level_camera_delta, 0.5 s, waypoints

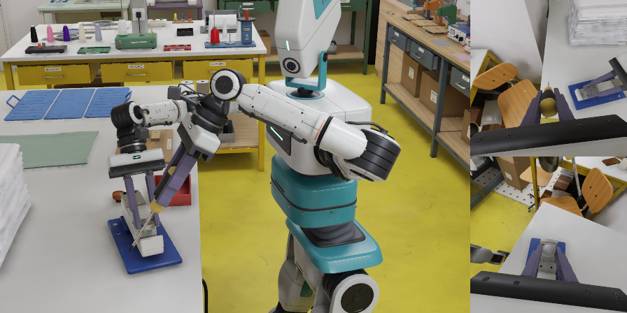R -215 694 1240, 20 84 -51, -93 0 -36, 32. L -153 548 1087, -53 84 -14, -26 0 97, 29. Base. Camera 791, -1 39 92, 100 1 0

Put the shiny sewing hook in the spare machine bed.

R500527501500500500487 L500500500500500500481 B500500500
